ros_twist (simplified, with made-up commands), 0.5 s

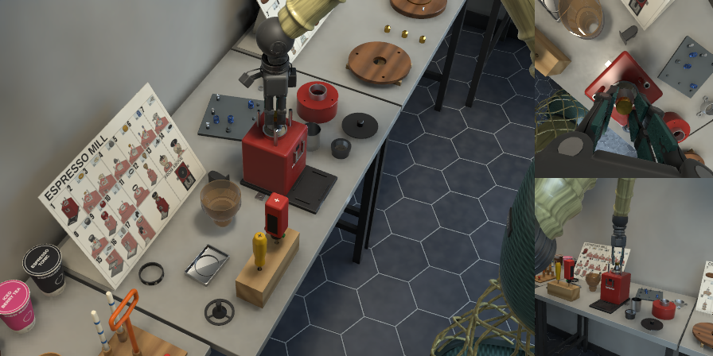R 745 -274 238, 0 0 -100, 25 -97 1, 29. Base. Camera 485 972 1452, 14 -64 -75, -98 -21 0

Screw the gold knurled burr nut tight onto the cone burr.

twist: {linear: {x: -0.001, y: 0.003, z: -0.001}, angular: {x: 0.00, y: 0.02, z: 1.96}}
gripper: {position: 0.029}
cmd_vel: {linear: {x: 0.000, y: 0.000}, angular: {z: 0.000}}
